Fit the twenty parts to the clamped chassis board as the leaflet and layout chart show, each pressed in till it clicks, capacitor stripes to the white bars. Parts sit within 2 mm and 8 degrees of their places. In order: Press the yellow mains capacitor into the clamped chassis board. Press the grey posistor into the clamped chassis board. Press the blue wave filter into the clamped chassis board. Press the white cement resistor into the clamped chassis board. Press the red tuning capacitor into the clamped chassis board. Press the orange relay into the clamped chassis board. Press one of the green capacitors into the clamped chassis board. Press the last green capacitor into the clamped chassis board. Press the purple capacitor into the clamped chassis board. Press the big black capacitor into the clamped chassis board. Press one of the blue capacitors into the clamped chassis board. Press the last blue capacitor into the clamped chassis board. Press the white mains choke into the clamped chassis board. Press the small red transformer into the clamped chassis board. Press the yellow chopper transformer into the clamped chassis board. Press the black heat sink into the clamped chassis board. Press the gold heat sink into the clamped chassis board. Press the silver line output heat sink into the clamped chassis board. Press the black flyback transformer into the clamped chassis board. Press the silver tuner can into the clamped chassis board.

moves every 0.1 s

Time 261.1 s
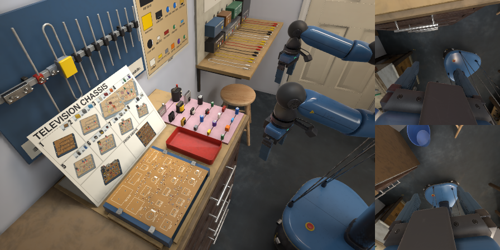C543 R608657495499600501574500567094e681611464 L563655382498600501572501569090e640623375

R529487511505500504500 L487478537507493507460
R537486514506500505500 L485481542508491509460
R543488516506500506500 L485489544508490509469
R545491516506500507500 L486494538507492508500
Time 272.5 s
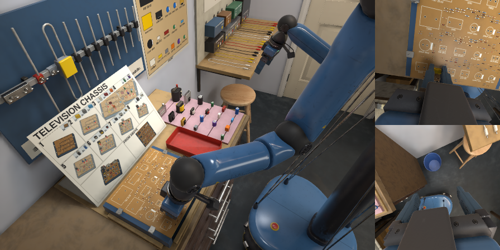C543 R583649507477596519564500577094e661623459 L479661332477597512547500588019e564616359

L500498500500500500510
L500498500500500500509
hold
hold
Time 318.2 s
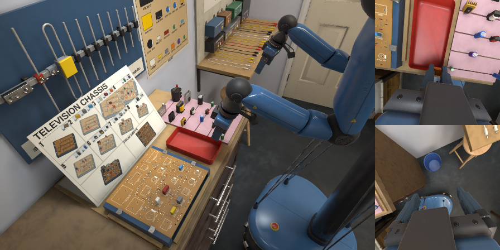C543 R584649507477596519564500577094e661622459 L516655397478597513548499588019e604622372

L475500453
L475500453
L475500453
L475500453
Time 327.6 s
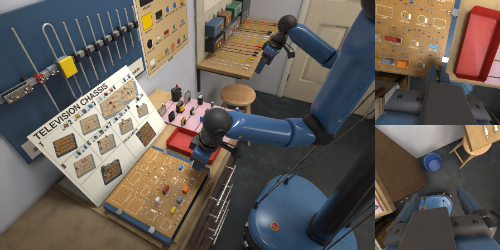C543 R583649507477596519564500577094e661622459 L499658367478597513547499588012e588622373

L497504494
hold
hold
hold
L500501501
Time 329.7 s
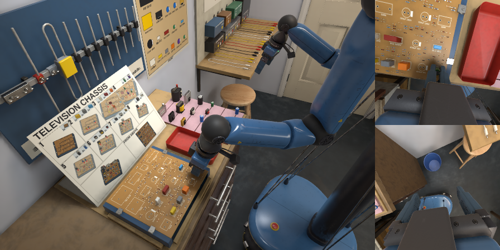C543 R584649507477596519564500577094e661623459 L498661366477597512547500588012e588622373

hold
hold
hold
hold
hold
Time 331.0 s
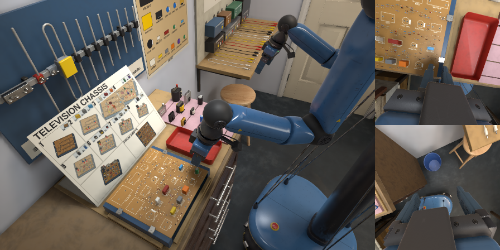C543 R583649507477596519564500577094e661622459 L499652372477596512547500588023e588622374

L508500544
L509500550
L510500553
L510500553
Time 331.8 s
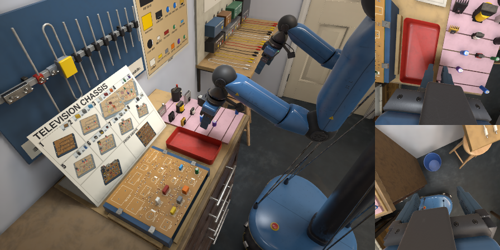C543 R583649507477596519564500577094e661622459 L509653416477597512547501588023e590622377

L509500553
L509500553
L509503553
L509507553
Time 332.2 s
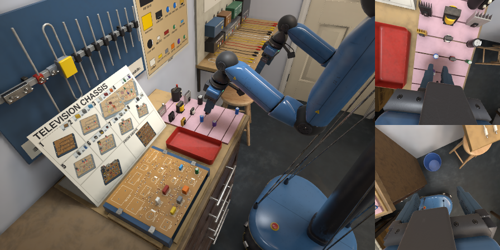C543 R584649507477596519564500577094e661622459 L513653439477596512547501588023e585622383

L509512549
L507515544
L506516535
L504515526
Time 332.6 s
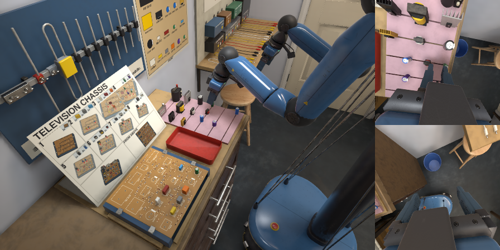C543 R583649508477596519564500577094e661622459 L517659458477597512547501588023e581620391

L502511517
L501507509
L501504503
hold
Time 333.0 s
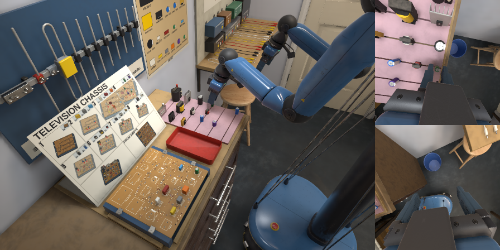C543 R583649507477596519564500577094e661622459 L518663463477597512547500588023e581619394

hold
L500505500
L500511499
L500513499
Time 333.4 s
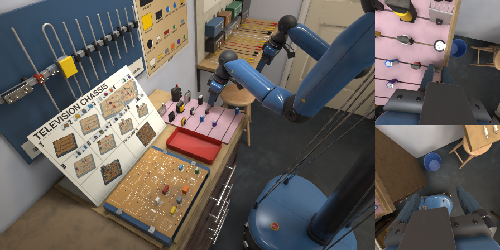C543 R584649507477596519564500577094e661622459 L518666463477596512547500588023e581619393

L500512500
L500507500
hold
hold
L500499500500500500477
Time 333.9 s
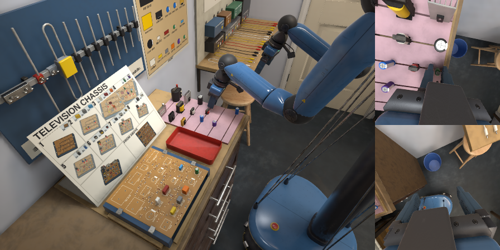C543 R584649507477596519564500577094e661622459 L518669463477597512547500588023e581620393

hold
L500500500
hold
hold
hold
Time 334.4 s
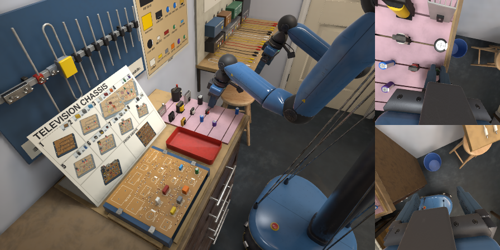C543 R583649507477596519564500577094e661622459 L518669463477597512547500588012e581620393

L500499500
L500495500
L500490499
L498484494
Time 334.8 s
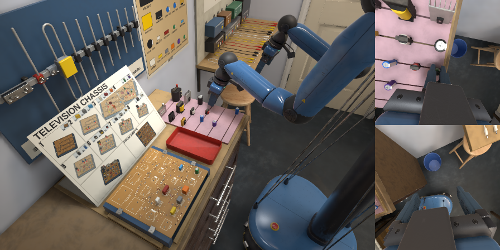C543 R583649507477596519564500577094e661622459 L518666462477596512547500588012e581620393

L496479487
L492477478
L489477469
L487479461
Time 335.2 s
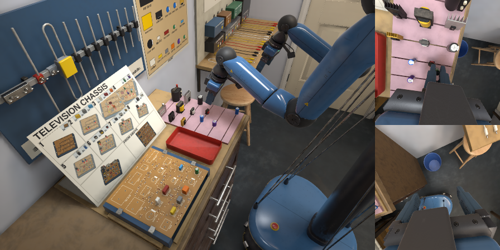C543 R584649507477596519564500577094e661622459 L514656452477596513547500588012e581620390

L485481456
L484485455
L484489455
L484494454
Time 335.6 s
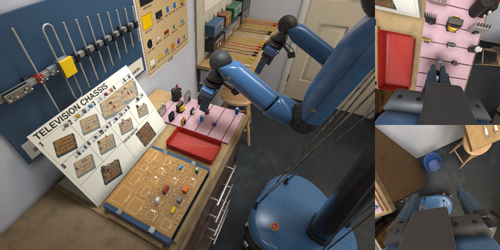C543 R583649507477596519564500577094e661622459 L506650432477596513548500588012e582621384

L484498454
L484500454
L484500454
L483500454
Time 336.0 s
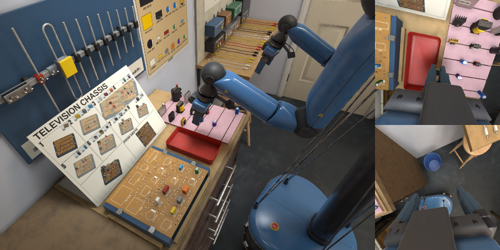C543 R584649507477596519564500577094e661622459 L499650412477597513548500588012e583622380

L483500455
L484500454
L484500454
L484500454
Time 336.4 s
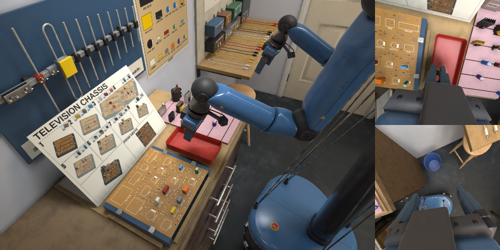C543 R583649507477596519564500577094e661622459 L492650394477596513548500588012e579621377

L484500455
L484499454
L484500455
L485504458
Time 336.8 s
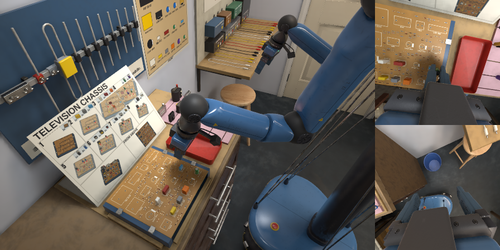C543 R583649507477596519564500577094e661622459 L483650372477596513548500588012e573620373

L487509462
L490515470
L492517478
L495514486
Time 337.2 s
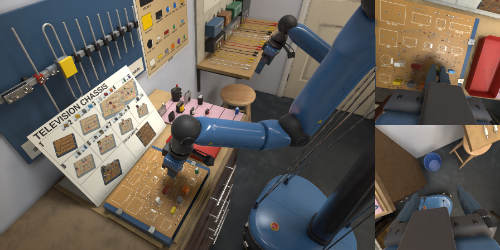C543 R583649507477596519564500577094e661622459 L479657360477597513547500588012e568618369

L497509492
L499505496
hold
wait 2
L501501501
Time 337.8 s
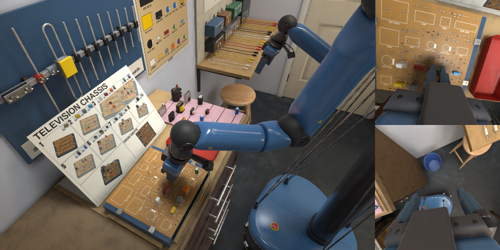C543 R583649507477596519564500577094e661622459 L478659359477597512547500588012e568618369

L501502501
L501503500
L500504500
L500506500
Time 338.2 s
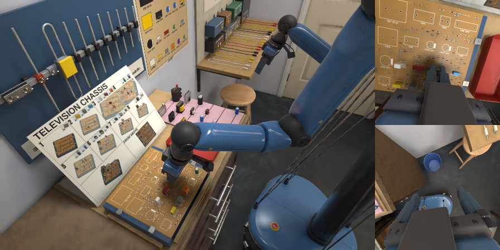C543 R584649507477596519564500577094e661622459 L478660359477596512547500588012e568618369

L501508500
L501510500500500499500
L501512500
L501511500
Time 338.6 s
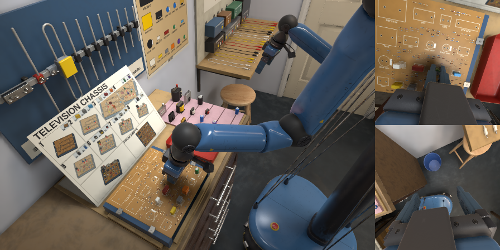C543 R584649508477595519564500577094e661622459 L478661359476596512547501588012e569618369

hold
L501504500
L501500500
L501499500
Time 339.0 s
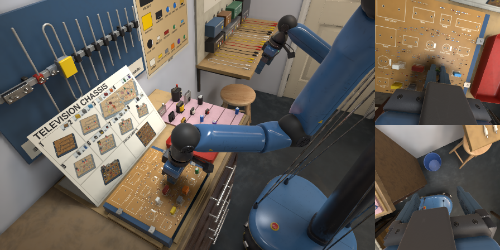C543 R583649507477596519564500577094e661623459 L478661359477597512547500588012e569618369

hold
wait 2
L501499500500500500516
hold
hold
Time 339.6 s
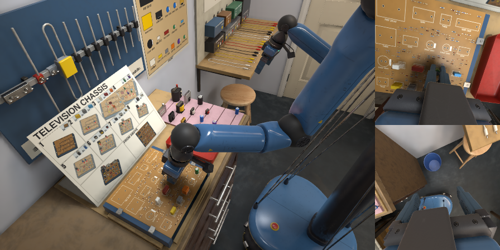C543 R583649507477596519564500577094e661623459 L478661359477597512547500588012e569618369

hold
hold
hold
hold
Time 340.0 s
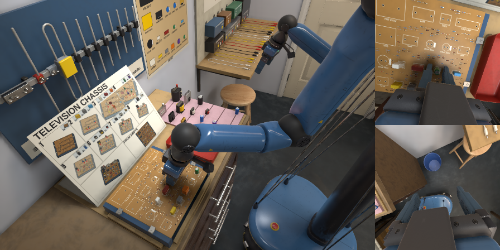C543 R584649507477596519564500577094e661622459 L479661359477597512547500588028e569618369

hold
L499497500
L500493500
L500488500
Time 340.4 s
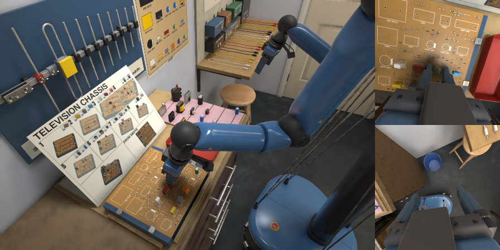C543 R583649507477596519564500577094e661622459 L478659359477597512547500588028e568618369

L500483500
L502483503
L505487509
L509492517
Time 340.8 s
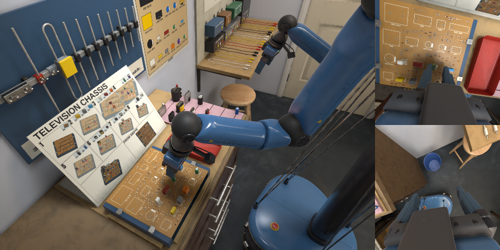C543 R583649507477596519564500577094e661622459 L480653362477597512547500588028e568618369

L513496525
L517499534
L521500541
L523500544
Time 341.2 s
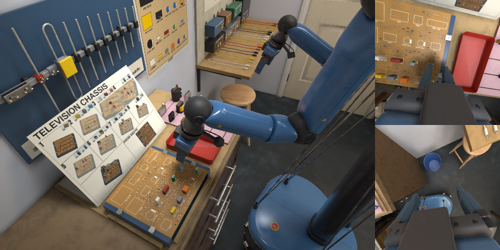C543 R583649507477596519564500577094e661622459 L488652377477597512547500588028e576620373

L523500544
L523501544
L523501544
L523500544
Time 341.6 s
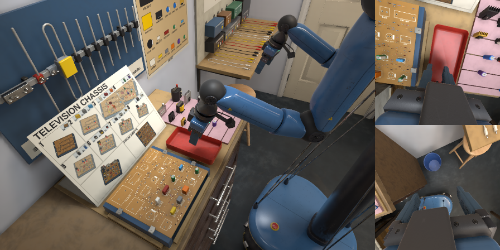C543 R584649507477596519564500577094e661622459 L498653394477597512547500588028e586622376

L523500544
L523502545
L523505545
L522510543
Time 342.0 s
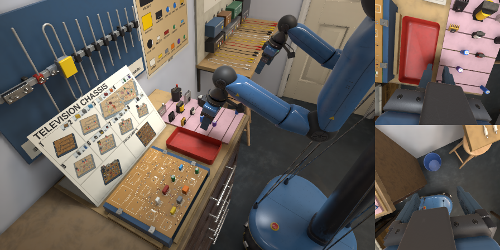C543 R584649507477596519564500577094e661622459 L510654415477597512547501588028e591622376

L520514539
L517516533
L513516526
L509514518
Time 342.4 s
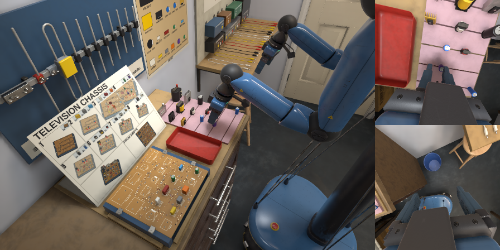C543 R584649507477596519564500577094e661622459 L517661429477597512547500588028e593623376

L505510511
L502505506
L501502502
hold
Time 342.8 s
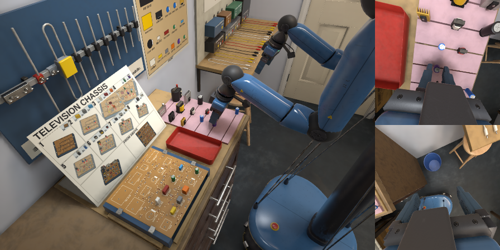C543 R583649507477596519564500577094e661622459 L518663431477597512547500588028e594623376

hold
hold
L500505500
L500511500
L500513500
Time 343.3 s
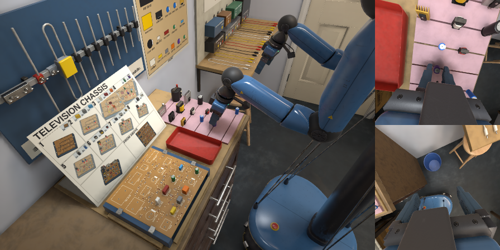C543 R584649507477596519564500577094e661622459 L518666431477597512547500588028e594623376

L500512500
L500507499
hold
hold
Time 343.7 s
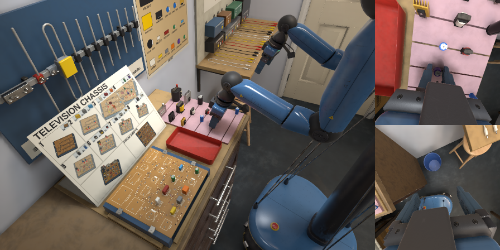C543 R584649507477596519564500577094e661622459 L518669431477597512547500588028e594623375

hold
L501500500500500500472
hold
hold
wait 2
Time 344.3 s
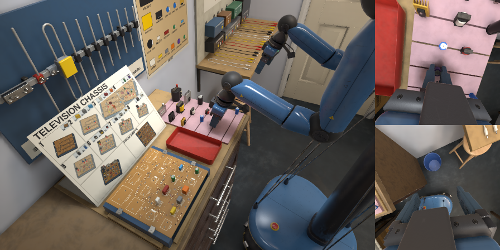C543 R583649507477596519564500577094e661622459 L518669431477597512547500588017e594623375

hold
L500496500
L500490500
L498482497
L497474492
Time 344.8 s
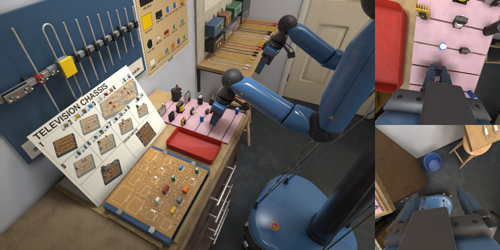C543 R583649507477596519564500577094e661622459 L518665430477597512547500588017e594623376

L495471483
L492471474
L489476466
L487482459
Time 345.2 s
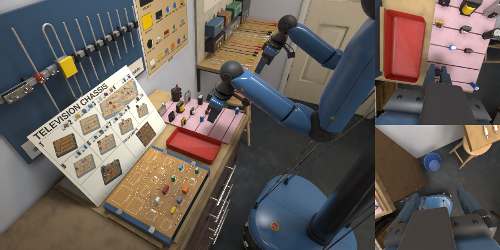C543 R584649507477596519564500577094e661622459 L514653420477597513547499588017e593623376

L486490455
L486496454
L487499455
L486500455
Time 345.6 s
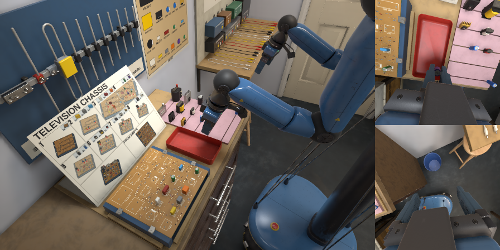C543 R583649507477596519564500577094e661622459 L508650400478597513547499588017e593623375

L486500455
L486500454
L486501454
L486501454
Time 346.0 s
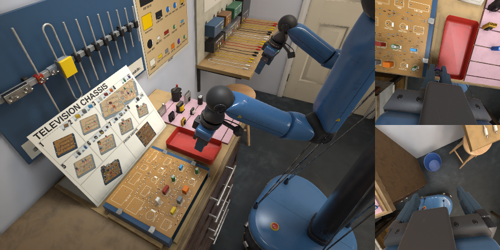C543 R584649507477596519564500577094e661622459 L501650380477597513547499588017e588622374

L487501456
L487500460
L489502466
L492507473
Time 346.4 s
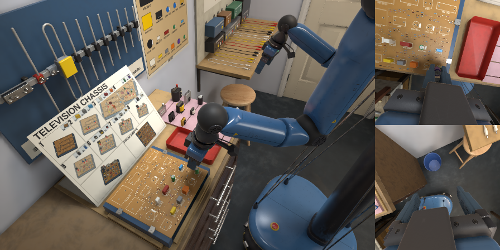C543 R583649507477596519564500577094e661622459 L495650363478597513548499588017e581621371

L495512482
L497516490
L498516495
L500513498
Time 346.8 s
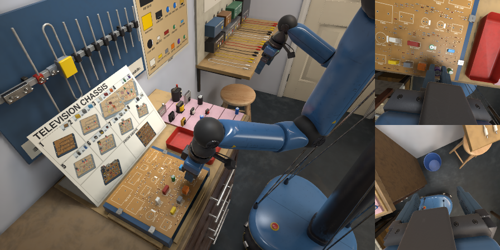C543 R583649507477596519564500577094e661622459 L493657357478597513547500588017e580621370

L501507499
L500503500
hold
hold
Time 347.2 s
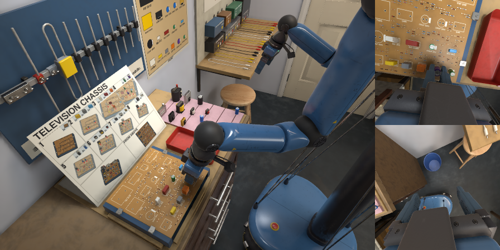C543 R583649507477596519564500577094e661622459 L493659357477597512547500588017e581621371

hold
L501500500
L501502499
L501504499
L501504500
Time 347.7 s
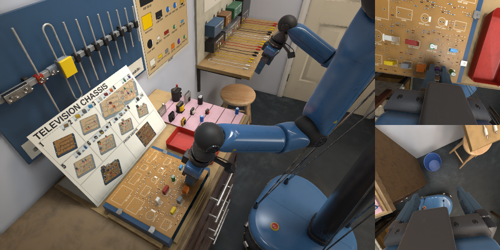C543 R584649507477596519564500577094e661622459 L493660357477597512547500588017e581621371

L500506500
L500508500
L500510500
L500511500
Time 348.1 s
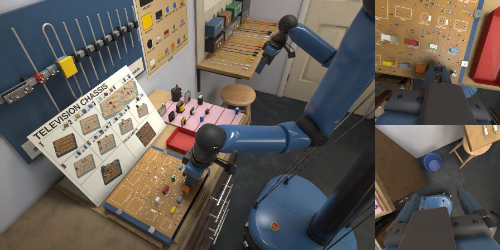C543 R584649508477595519564500577094e661622459 L493661357476596512547500588017e582621371

L500510500
hold
L500504500
L500500500
L500499500
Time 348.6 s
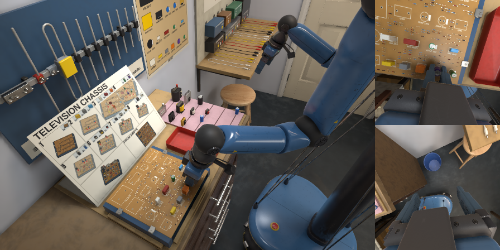C543 R583649507477596519564500577094e661623459 L493661357477597512547500588017e582622371

hold
hold
L500499500500500500516
hold
hold
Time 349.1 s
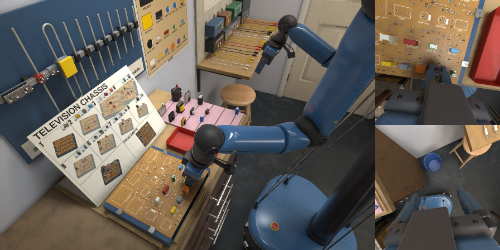C543 R583649507477596519564500577094e661623459 L493661357478597512547500588017e582621371

hold
hold
hold
L501499500
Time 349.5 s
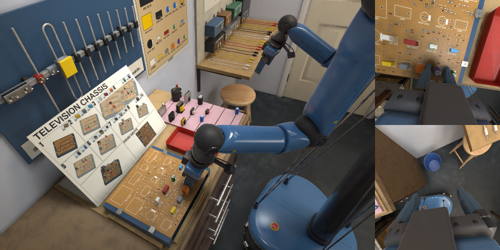C543 R584649507477596519564500577094e661622459 L493661357478597512547500588033e581621371

L501495500
L500489500
L499483500
L500480501
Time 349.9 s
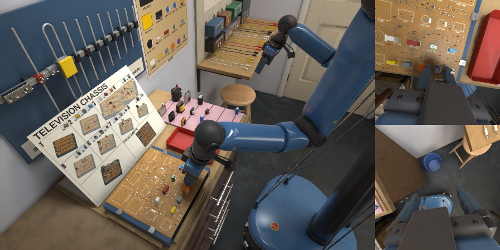C543 R583649507477596519564500577094e661622459 L493657357478597512547500588033e581621370

L501482507
L501487515
L502493526
L503498536
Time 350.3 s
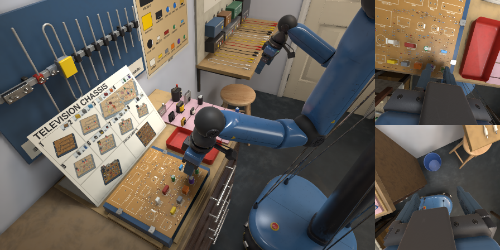C543 R583649507477596519564500577094e661622459 L494651364477597512547500588033e581621372

L503500545
L503500551
L504500553
L504500554
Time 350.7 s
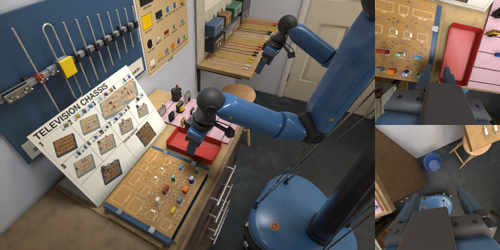C543 R584649507477596519564500577094e661622459 L496651385478597512547500588033e584622375

L504500554
L504500554
L503500554
L503500554
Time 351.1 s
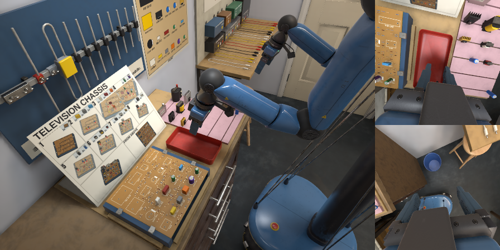C543 R584649507477596519564500577094e661622459 L498651409477597512547500588033e583622379

L504500554
L504499555
L503499554
L503500554
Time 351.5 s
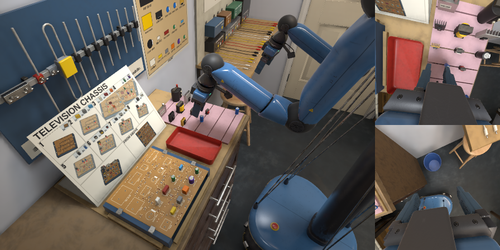C543 R583649507477596519564500577094e661622459 L501651430478597512547500588033e578620385

L503502554
L504505553
L504508550
L503510545
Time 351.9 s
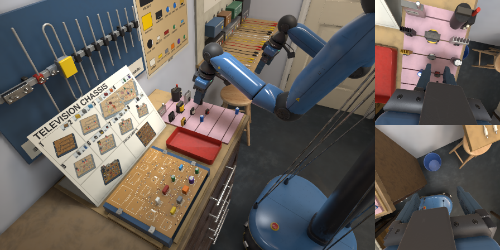C543 R583649507477596519564500577094e661622459 L503653453477597512547500588033e573617396

L502511535
L502510526
L501508516
L500505509
